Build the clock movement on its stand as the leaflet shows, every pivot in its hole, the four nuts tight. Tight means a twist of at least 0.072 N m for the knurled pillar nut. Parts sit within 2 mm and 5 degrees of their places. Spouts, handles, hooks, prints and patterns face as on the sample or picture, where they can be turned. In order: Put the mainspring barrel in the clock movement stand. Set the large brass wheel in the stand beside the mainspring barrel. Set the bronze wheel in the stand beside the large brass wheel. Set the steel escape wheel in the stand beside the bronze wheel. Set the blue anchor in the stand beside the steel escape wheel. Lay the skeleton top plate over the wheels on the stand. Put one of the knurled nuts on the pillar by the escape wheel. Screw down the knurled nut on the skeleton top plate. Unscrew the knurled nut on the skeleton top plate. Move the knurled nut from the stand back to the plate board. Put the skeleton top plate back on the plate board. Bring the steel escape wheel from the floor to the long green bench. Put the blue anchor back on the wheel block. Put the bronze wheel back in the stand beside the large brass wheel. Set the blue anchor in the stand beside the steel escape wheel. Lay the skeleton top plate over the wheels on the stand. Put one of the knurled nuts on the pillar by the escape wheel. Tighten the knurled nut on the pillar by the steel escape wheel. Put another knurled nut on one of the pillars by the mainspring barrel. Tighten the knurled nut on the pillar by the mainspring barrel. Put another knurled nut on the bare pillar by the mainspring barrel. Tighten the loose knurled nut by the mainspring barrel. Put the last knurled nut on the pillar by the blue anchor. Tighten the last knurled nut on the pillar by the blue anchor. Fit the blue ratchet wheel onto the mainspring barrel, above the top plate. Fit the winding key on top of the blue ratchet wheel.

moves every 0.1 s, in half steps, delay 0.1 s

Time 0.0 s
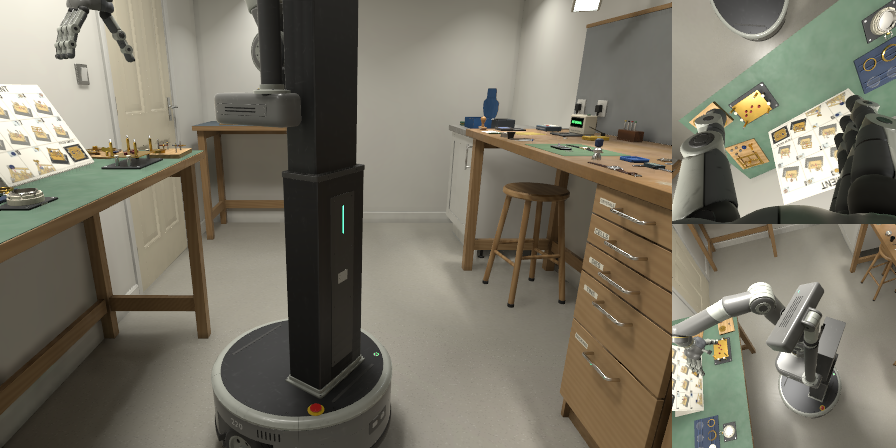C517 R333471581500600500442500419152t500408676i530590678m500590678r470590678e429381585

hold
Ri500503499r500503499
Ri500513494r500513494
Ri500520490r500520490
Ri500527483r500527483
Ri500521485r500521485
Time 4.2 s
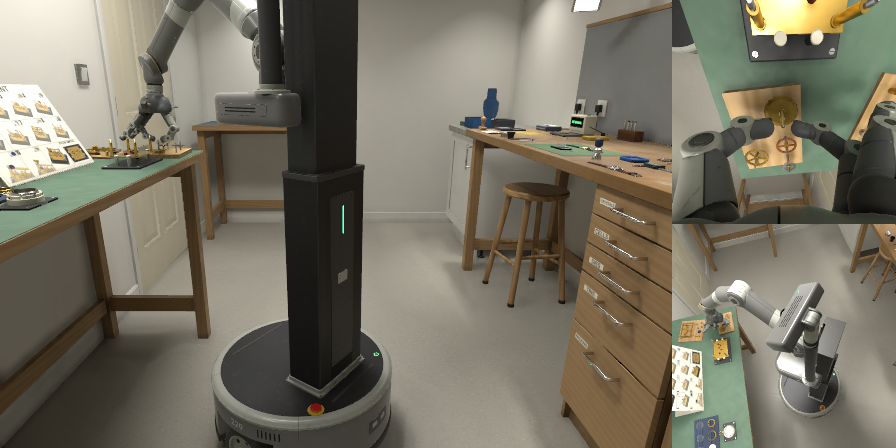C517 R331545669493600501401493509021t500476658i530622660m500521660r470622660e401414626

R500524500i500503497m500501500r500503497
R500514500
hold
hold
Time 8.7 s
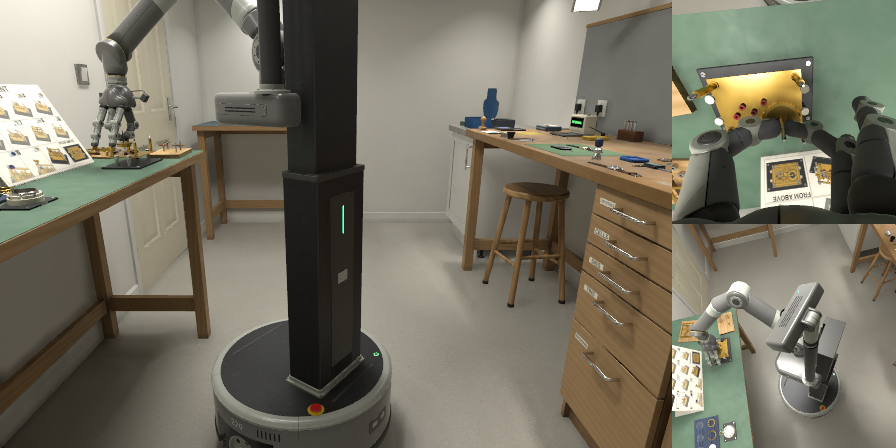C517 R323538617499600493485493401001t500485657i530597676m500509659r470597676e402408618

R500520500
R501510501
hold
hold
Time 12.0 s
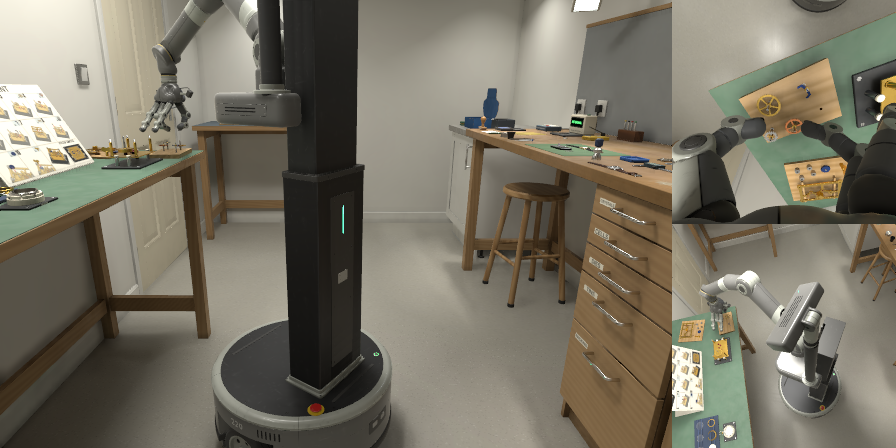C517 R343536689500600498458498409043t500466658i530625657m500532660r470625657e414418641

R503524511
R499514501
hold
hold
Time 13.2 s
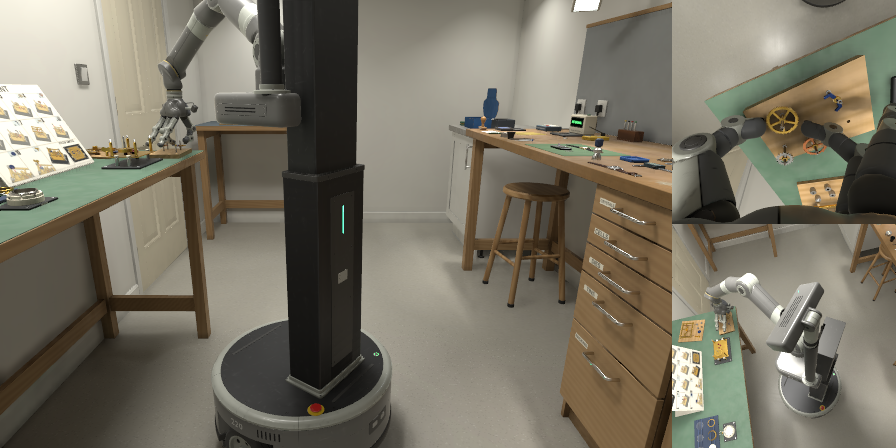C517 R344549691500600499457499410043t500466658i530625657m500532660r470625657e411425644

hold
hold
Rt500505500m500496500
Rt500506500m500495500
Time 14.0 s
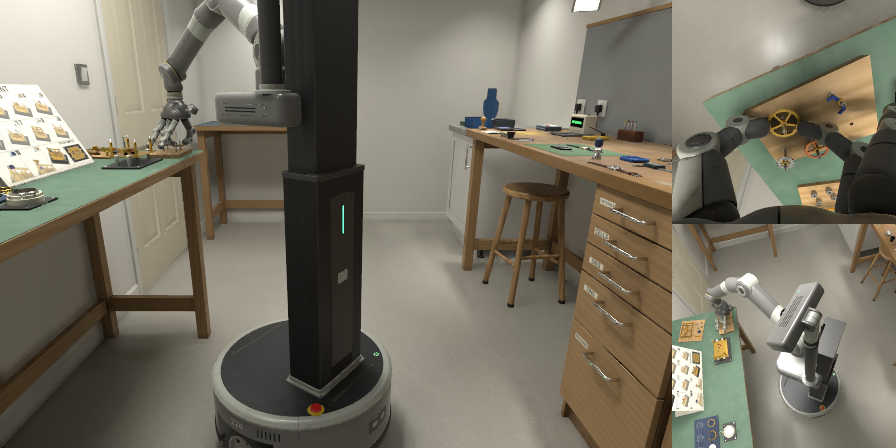C517 R344550691500600500457499410032t500470658i530625657m500526660r470625657e411425644

Rt500501499i500498502m500498499r500498502
Rt500503498i500493506m500497498r500493506
R500498500t500504499i500492507m500496499r500492507
R500490500i500492506m500496499r500492506
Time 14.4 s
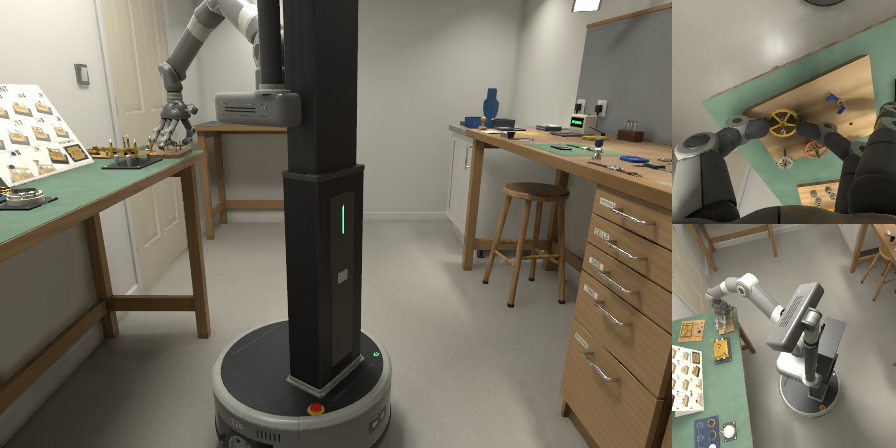C517 R344550691500600499457499410031t500470657i530619662m500525659r470619662e411425644

R499476499i500492506r500492506
R497456491500504500500i500494505m500495498r500494505
R496442479500512500500t500503499i500492505r500492505
R489434452500526500500i500495503r500495503
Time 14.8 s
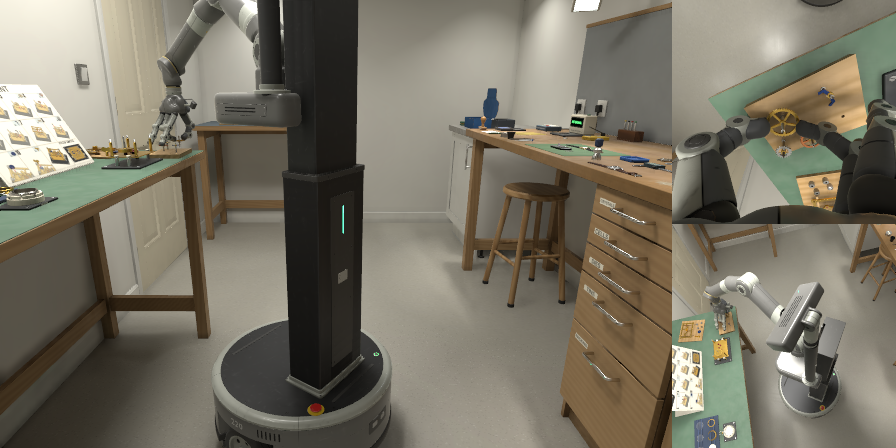C517 R343541689499600500453500412031t500471658i530611668m500525660r470611668e413419641

R480430425500542500500
R475436405500552500500i500496502r500496502
R473448395499558499500
R472460391499562499500i500495503r500495503
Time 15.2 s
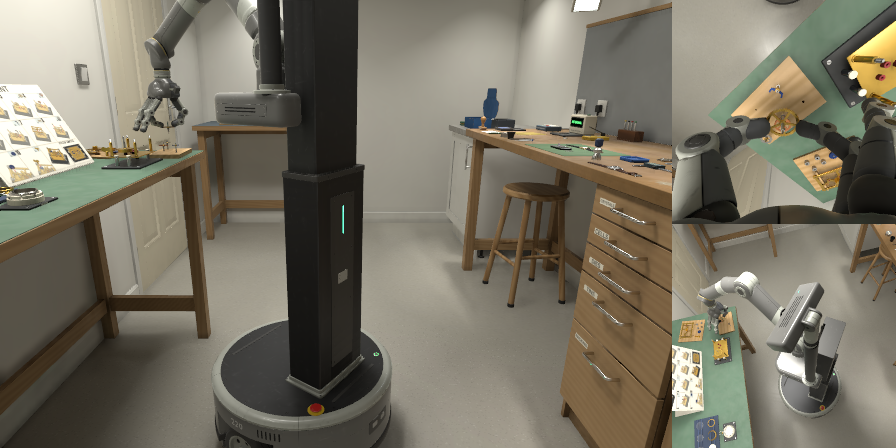C517 R338527669499600500424499435031t500471658i530605671m500525660r470605671e412406627

R472466391499564499500i500495502r500495502
R471472386497564500500
R472480385499564501500
R472488388499562499500
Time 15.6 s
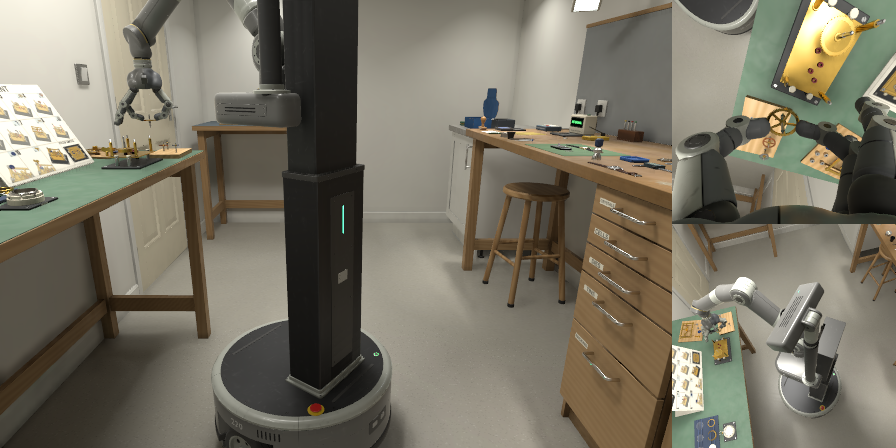C517 R332521644499600501402499479031t500471658i530600673m500525660r470600673e409398611

R472494396499558499500
R479506420499546499500
R487514443497532500500
R493520470499518501500
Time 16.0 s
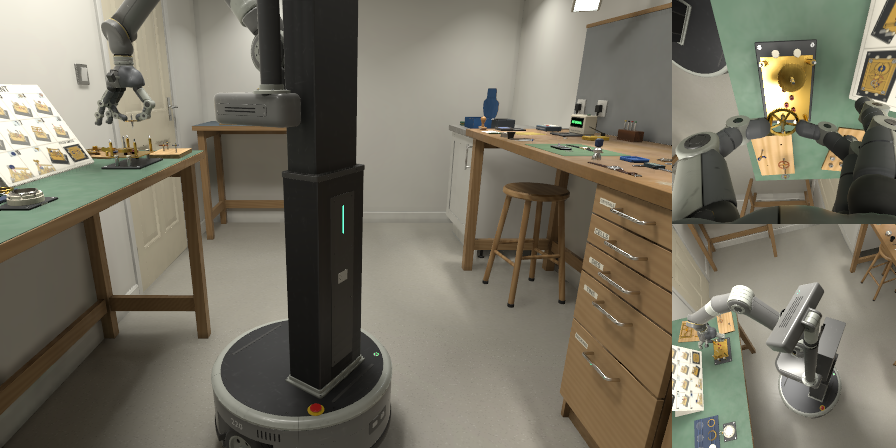C517 R327522626500600500401500515031t500471658i530600673m500525660r470600673e405397601

R497520491
R500514500
hold
hold
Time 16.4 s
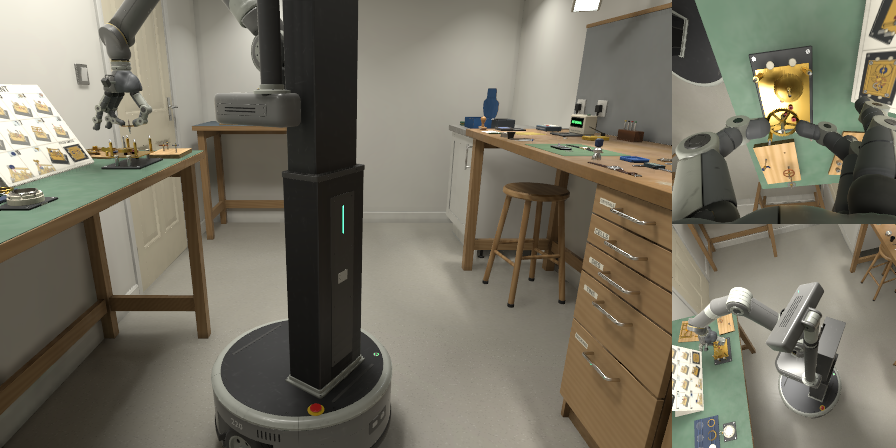C517 R327525625499600500402499518031t500471658i530600673m500525660r470600673e404398601

hold
R501510501
R504524504500502500500
R504540504
R503548503
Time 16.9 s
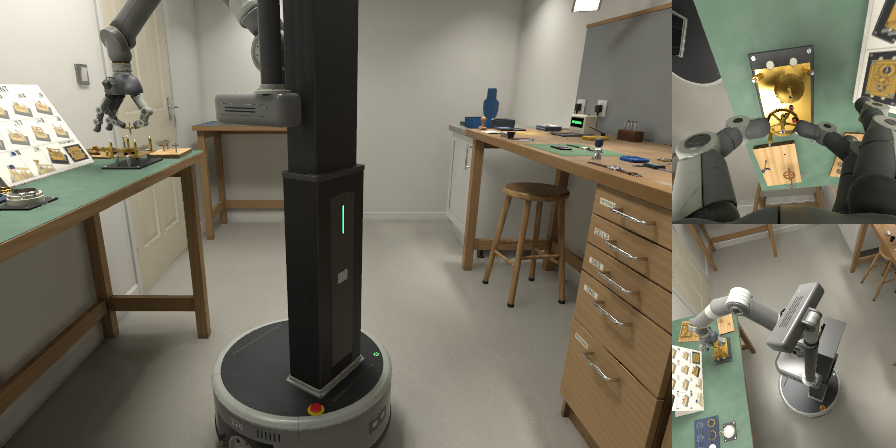C517 R327529625499600500402499518031t500471658i530600673m500525660r470600673e402400602

R501546501
R500538500
R500526500
R500516500
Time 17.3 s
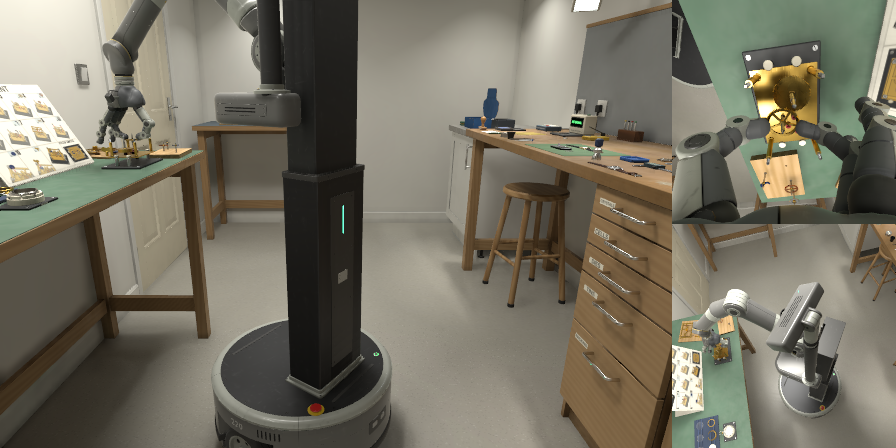C517 R328538625500600500402500518031t500471658i530600673m500525660r470600673e398403604

R499508499
R499504496
R499506496
R499508499
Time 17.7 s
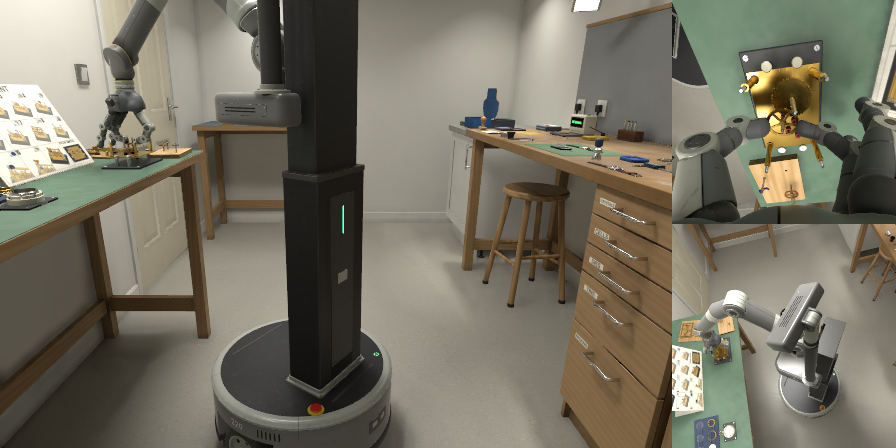C517 R327540625499600500402499518030t500471658i530600673m500525660r470600673e397404604

R500508500
R500508500
hold
hold
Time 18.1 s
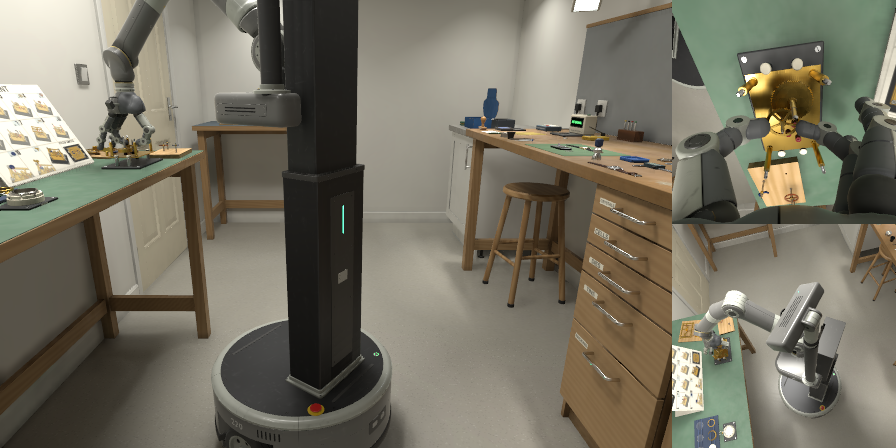C517 R327542625500600500402500518030t500471658i530600673m500525660r470600673e397405604

hold
Rt500502499m500498499
Rt500499500m500499500
Rt500498500m500502500
Rt500497500m500503500
Rt500496500m500505500
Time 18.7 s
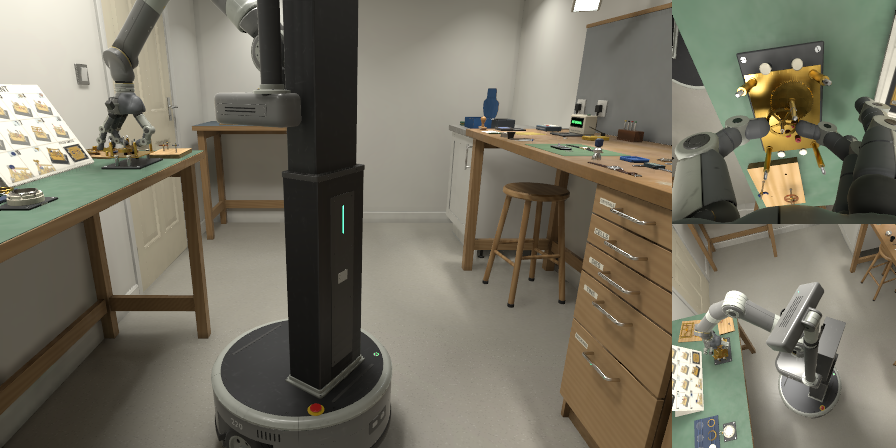C517 R327542625499600500402499518033t500469658i530600673m500526660r470600673e397405604

Ri500510494m500505500r500510494
Rt500498500i500517490r500517490
Ri500518489r500518489
Ri500514490r500514490
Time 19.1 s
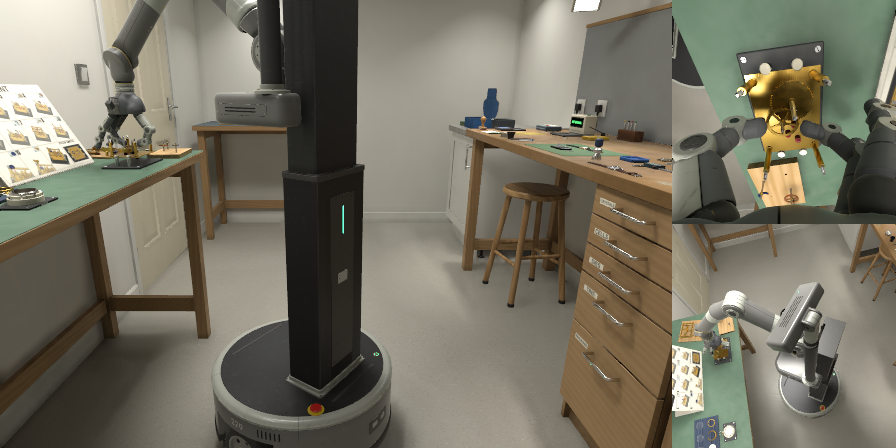C517 R327542625499600500402499518041t500467658i530615665m500531660r470615665e397405604

Ri500508493r500508493
R500494500i500505496r500505496
R500480500i500503497r500503497
R501466507500498500500
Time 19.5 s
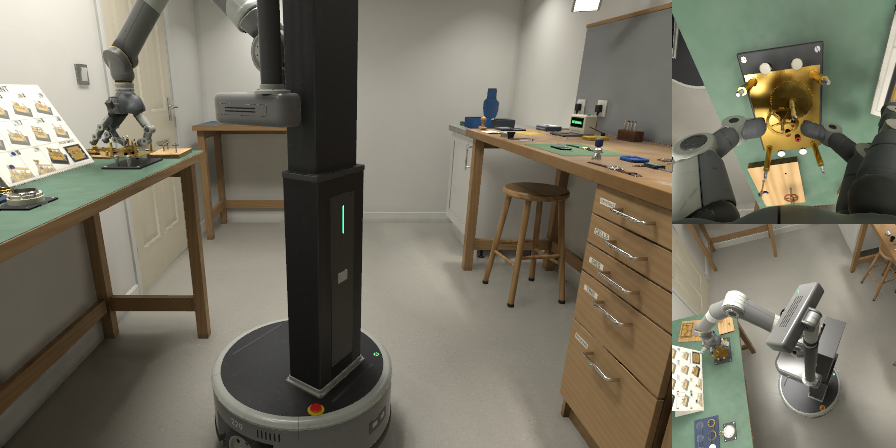C517 R327540625499600500402499518041t500466658i530624658m500531660r470624658e398404604

R504454521500492500500i500501499r500501499
R502454548500482500500
R504464579500470500500
R505478603500462500500
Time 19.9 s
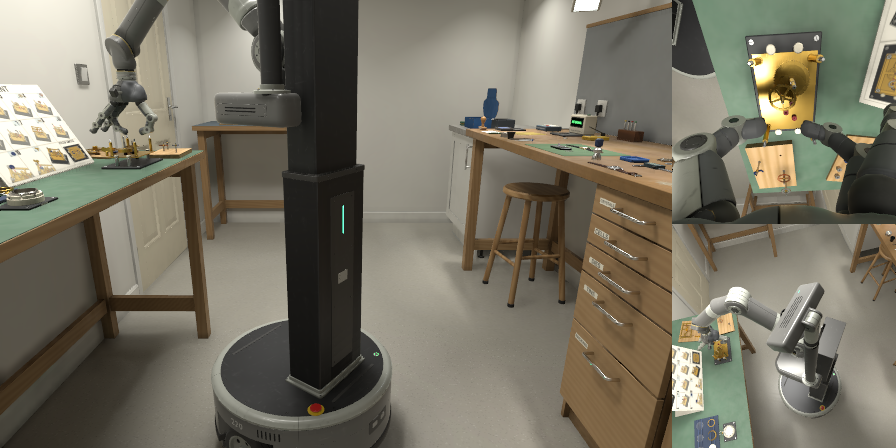C517 R328531635499600500400499504041t500466658i530625656m500531660r470625656e402402608

R505490615500458500500
R505500617501456499500
R505508617501454499500
R507518616500456500500
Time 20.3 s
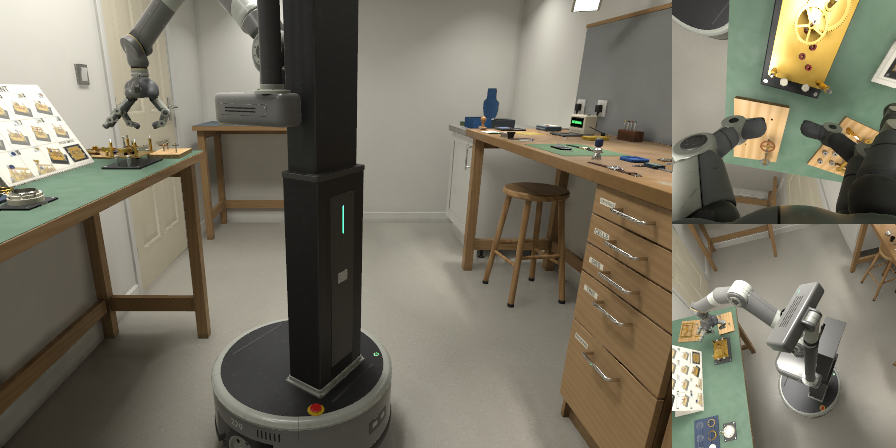C517 R329530661500600500404500471041t500466658i530625657m500531660r470625657e404409622

R505524612500458500500
R506528595500464500500
R502530568501474501500
R501530541501484501500
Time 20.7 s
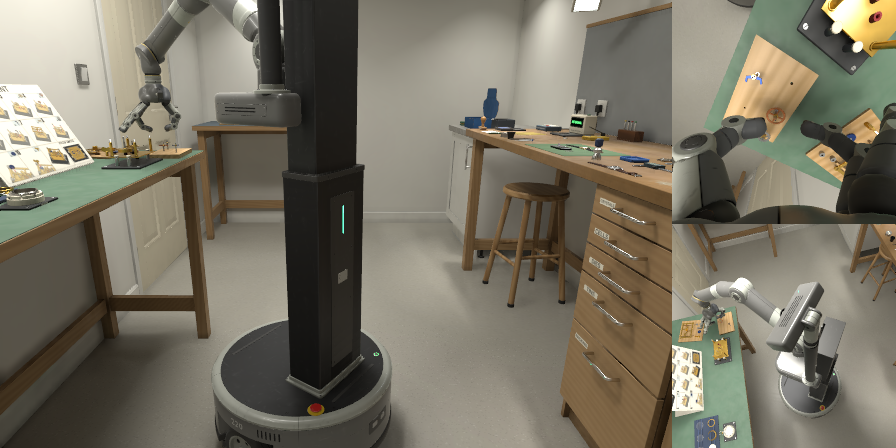C517 R330536681500600499416499446041t500466658i530625657m500531660r470625657e403421635

R500526517501492501500
R501518504
R501508499
hold
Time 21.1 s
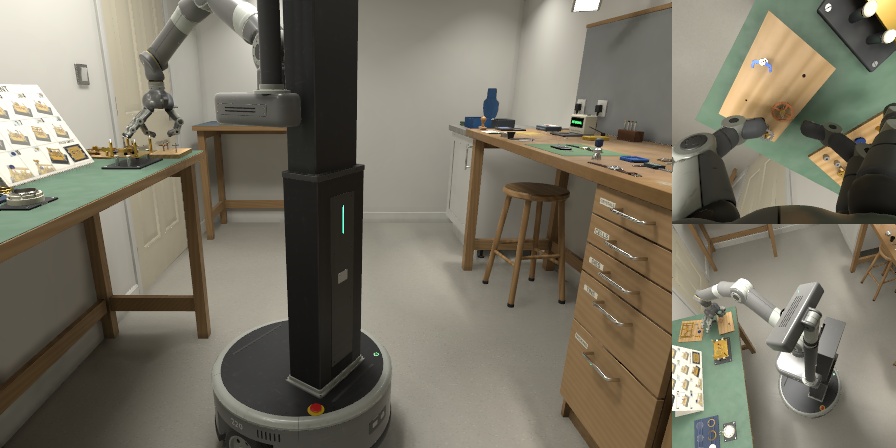C517 R330540684499600500418499443041t500466658i530625657m500531660r470625657e403424637

hold
R499512501t500504500m500497500
R499524501501500499500t500503500i500498502r500498502
R500530500t500503500i500500501r500500501
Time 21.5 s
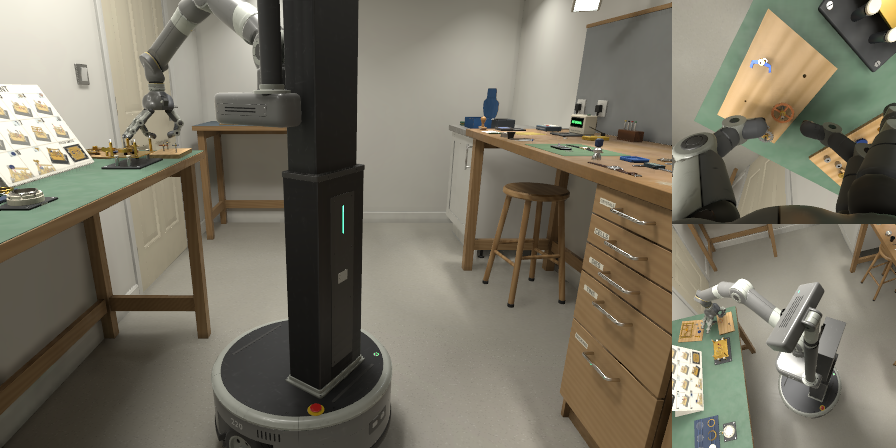C517 R330543684500600500418500443037t500468658i530625657m500529660r470625657e402425637

R500528500i500499501r500499501
R500524500t500503499i500496504m500496499r500496504
R500518500t500500499i500500499m500499500r500500499
R500510500t500502499i500499500m500496499r500499500
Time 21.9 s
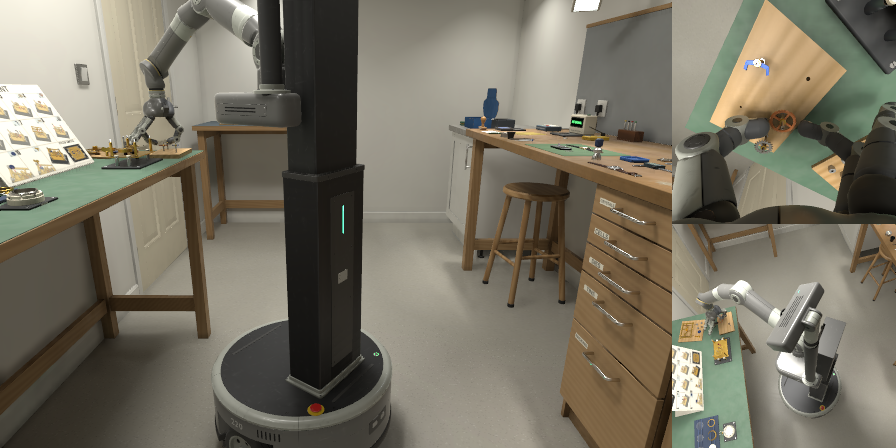C517 R330548684500600500418500443032t500470657i530621660m500526659r470621660e401428638

Rt500500501i500503497m500501501r500503497
Ri500503498r500503498
hold
Rt500504500m500496500
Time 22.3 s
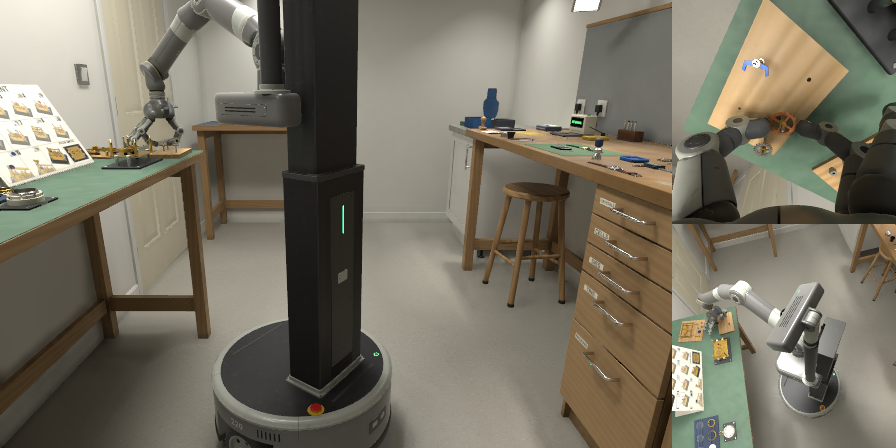C517 R330549684500600500418500443033t500470658i530625657m500527660r470625657e401428638

Rt500505500m500495500
Rt500505500m500495500
Rt500504500m500495500
Rt500499499m500499499
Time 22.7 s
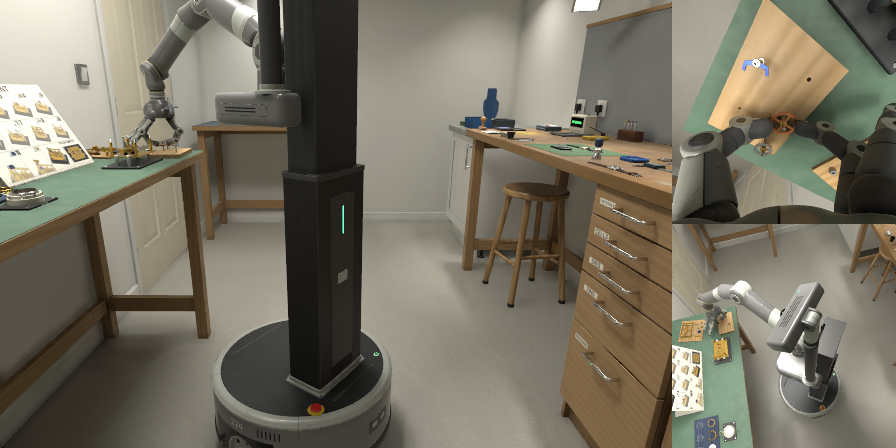C517 R330549684500600500418500443024t500475658i530625657m500522660r470625657e401428638

Rt500500499i500497502m500496498r500497502
R500500500i500493506r500493506
R500490500t500502499i500493506m500496499r500493506
R500476497t500503499i500492506r500492506
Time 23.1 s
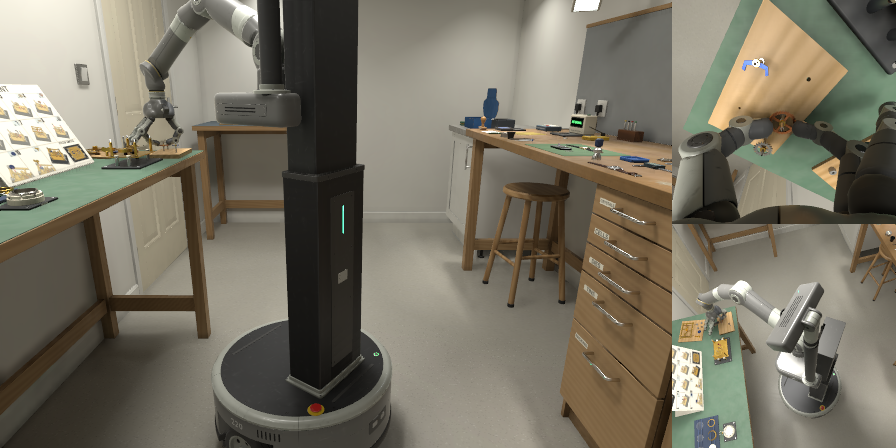C517 R330548684500600500418500443022t500474657i530619662m500520659r470619662e401428638

R500456492i500492506r500492506
R497440480500502500500i500492506m500496499r500492506
R494428456t500503499i500492505r500492505
R491424428499504499500
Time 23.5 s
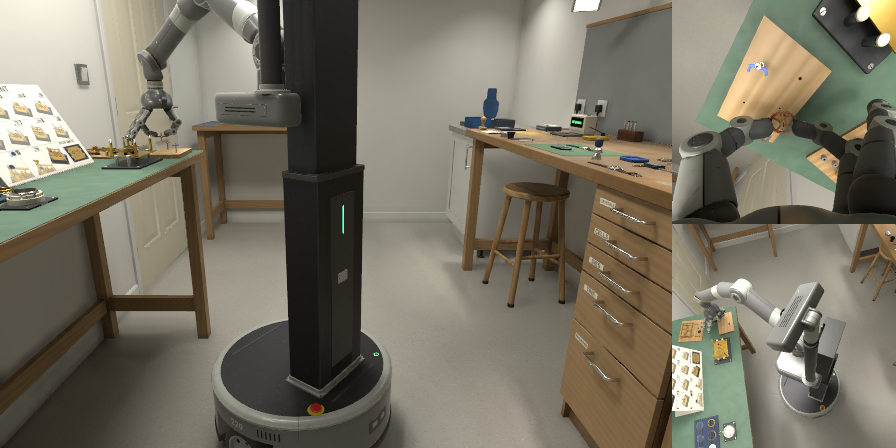C517 R329536679499600501417500444022t500475658i530609669m500520660r470609669e403419633

R487430404499504499500
R486444394499504499500i500496502r500496502
R485456387499506499500i500495503r500495503
R486466385500506500500
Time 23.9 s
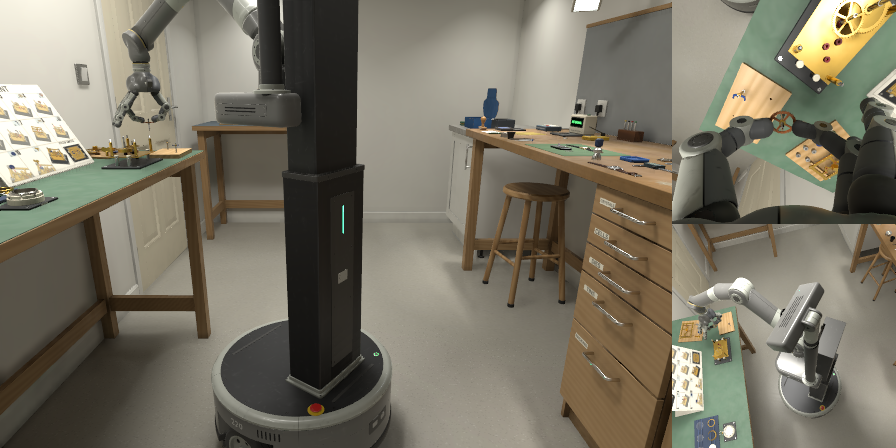C517 R326523656500600500415500447022t500475658i530603672m500520660r470603672e406406620

R486478385500504500500
R488488392499504499500
R489502414499504499500
R491512439499504499500
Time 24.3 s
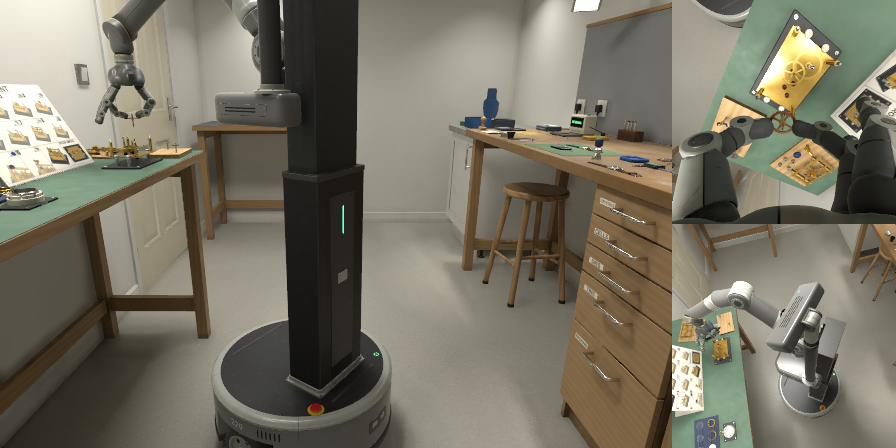C517 R323520633500600501413500450022t500475658i530601674m500520660r470601674e405400610

R496520467
R500522492
R500514500
hold
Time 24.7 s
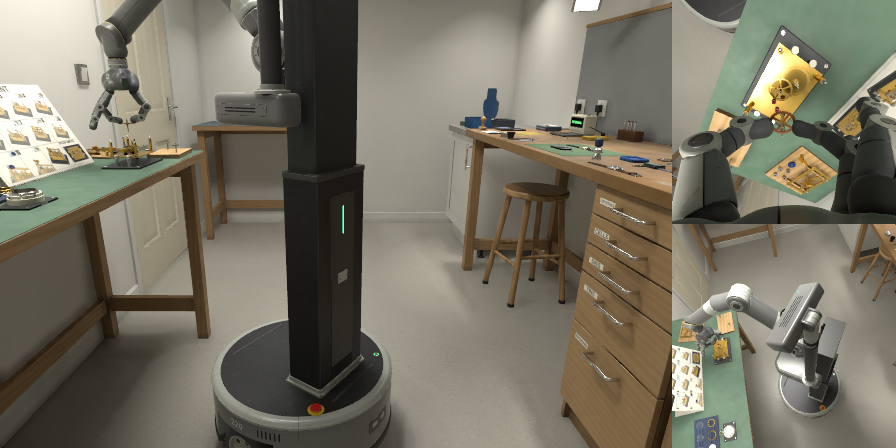C517 R323524629500600500413500451022t500475658i530601674m500520660r470601674e403401609

R500500500
hold
R501504501
R500520503501496499500
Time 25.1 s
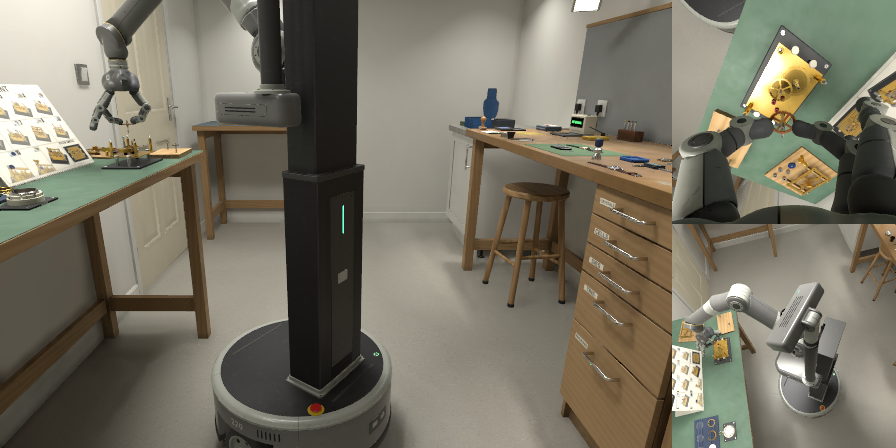C517 R323524629500600500413500451022t500475658i530601674m500520660r470601674e403401609

R499538504501494499500
R497552503
R499554501500498500500
R500540500
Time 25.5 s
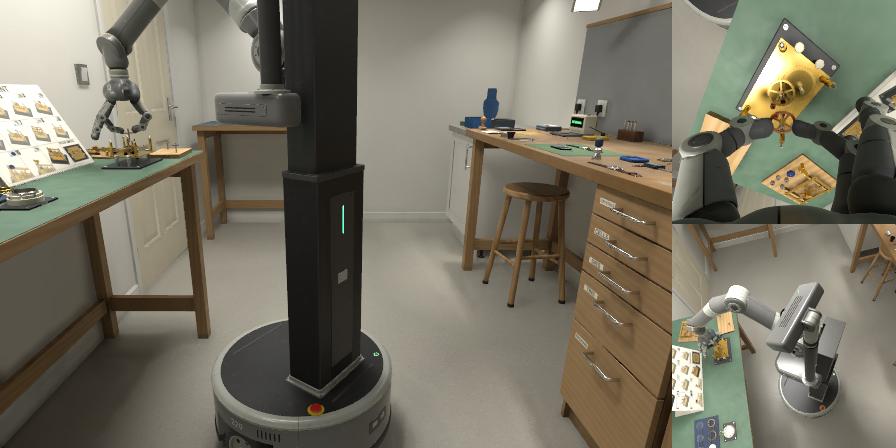C517 R323534630501600501415501448022t500475658i530601674m500520660r470601674e399406611

R500522500
R503512497
R503508497
R501510499
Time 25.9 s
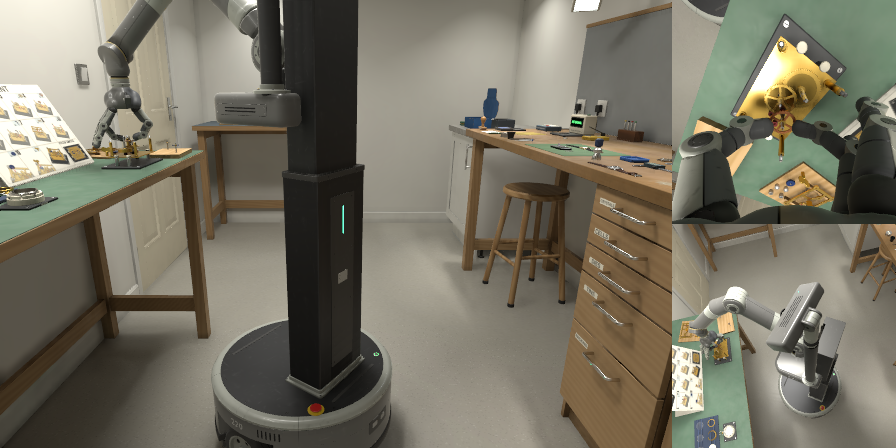C517 R323538629501600501415501448022t500475658i530601674m500520660r470601674e398408611

R501512499
R501510501
R501508501
hold
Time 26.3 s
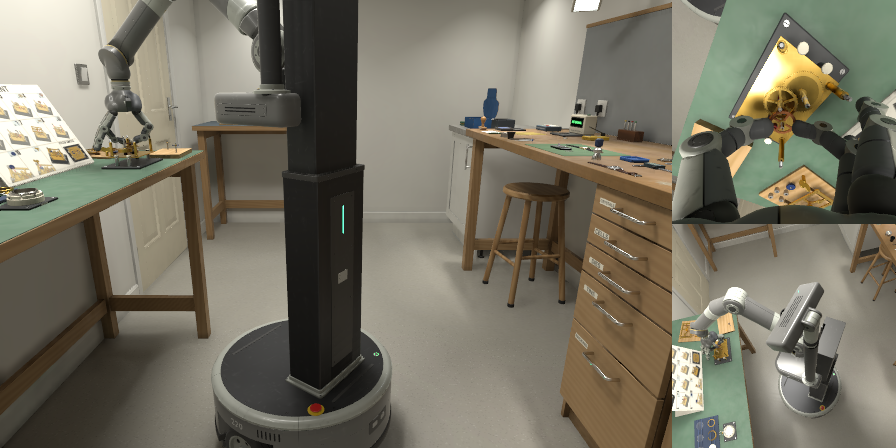C517 R323540629501600501415501448022t500475658i530601674m500520660r470601674e397409612

hold
R500500500
hold
Ri500499500r500499500
Rt500501500i500499500m500499500r500499500
Rt500499500i500501500m500501500r500501500
Rt500497500i500501500m500502500r500501500
Rt500496500m500504500
Rt500496500i500501499m500505500r500501499
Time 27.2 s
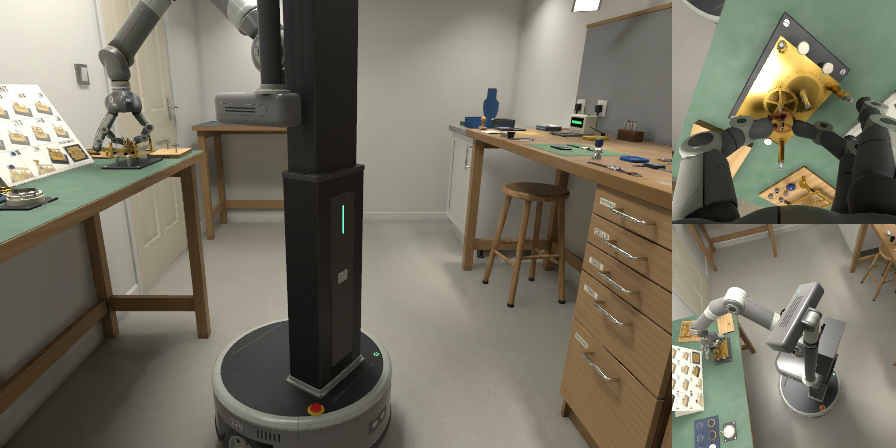C517 R323541629501600501415501448024t500473658i530601674m500521660r470601674e397409612

Rt500498500i500512492r500512492
Ri500516490m500503500r500515490
Ri500516489r500516489
Ri500512491r500512491
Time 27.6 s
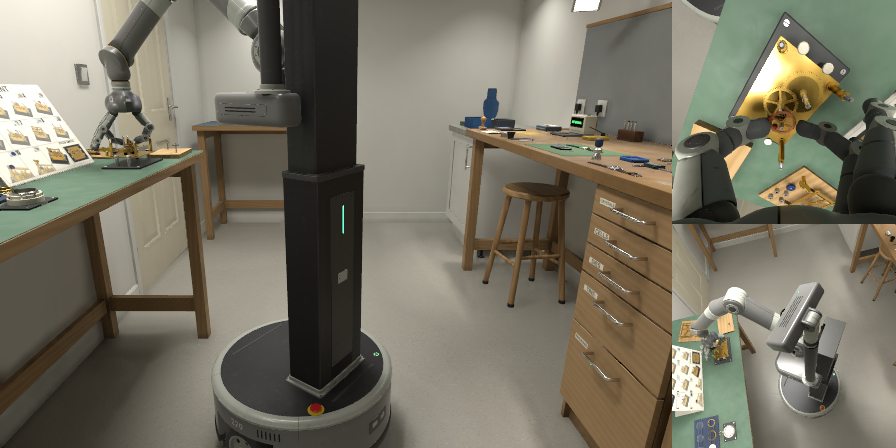C517 R323541629501600501415501448031t500471658i530615665m500526660r470613666e397409612

R500498500i500505495r500509493
R500486500i500505496
R501472504i500504496
R504462521500504500500r500501499
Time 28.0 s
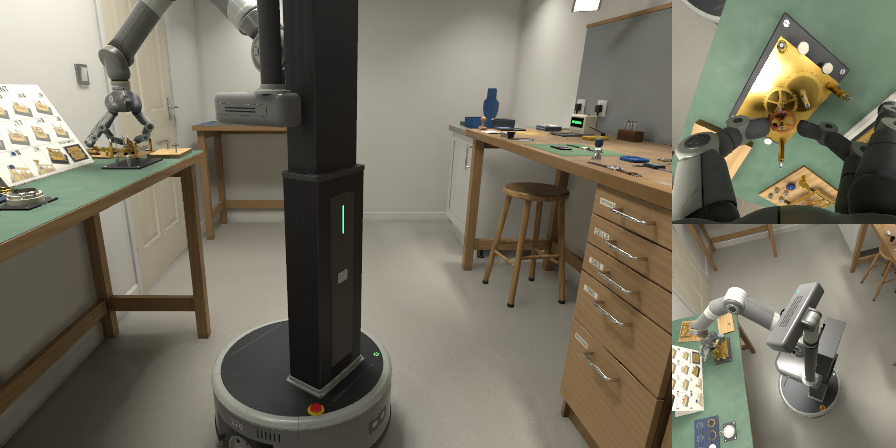C517 R323539629501600501415501448032t500471658i530622659m500526660r470624658e398407611

R504460544500508500500
R506468578500512500500
R510476608500516500500
R512484622499520501500
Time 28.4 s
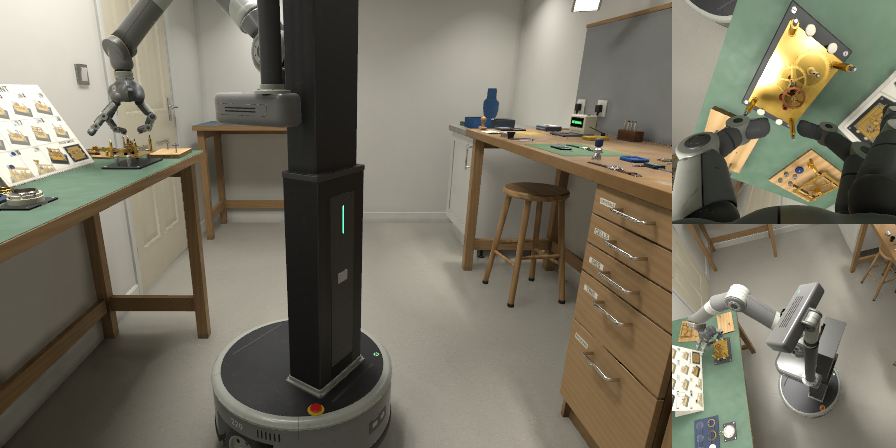C517 R324531642501600501411501454032t500471658i530624657m500526660r470625657e401407616

R512494625499520501500
R512500627499520501500
R512506627500520500500
R512514625501520501500
